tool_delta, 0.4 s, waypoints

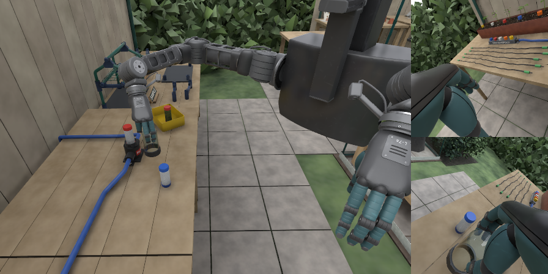R -201 468 693, 0 100 0, 29 0 -96, 44, tips 15 18 124, 25 78 125, 7 77 125, -10 41 57. L 236 330 263, -13 99 -3, 53 9 84, 96, tips 15 12 123, 21 -106 124, 4 -106 125, -13 -107 122. Camera 614, -1 57 82, 100 1 0

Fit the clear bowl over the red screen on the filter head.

R497496435500501464485t503537488i497480496m499480494r500501499 L500500500500500500500
